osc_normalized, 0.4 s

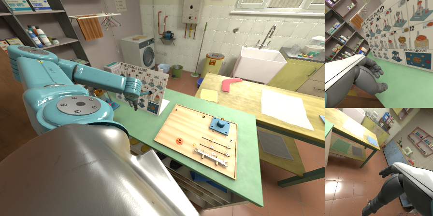R 371 -450 1142, 0 0 -100, 97 -24 0, 96, tips 15 -12 123, 21 106 124, 4 106 125. L 236 536 1012, -1 1 -100, -7 -100 -1, 25, tips 15 -26 124, 24 -66 125, 6 -67 125. Base. Head 53 45. Camera 89 65 1459, 43 57 -70, 80 -60 0

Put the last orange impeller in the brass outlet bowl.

[0.000, 0.000, 0.000, 0.000, 0.000, 0.000, -1.00, 0.000, 0.000, 0.000, 0.000, 0.000, 0.000, 0.000, 0.000, 0.000, 0.246, -0.548, -0.128, -0.003, 0.000, -0.226, 0.47, 0.000, 0.000, 0.000, 0.000, 0.000, 0.000, 0.000, 0.000, 0.000, 0.000, 0.000, 0.000, 0.000, 0.000]
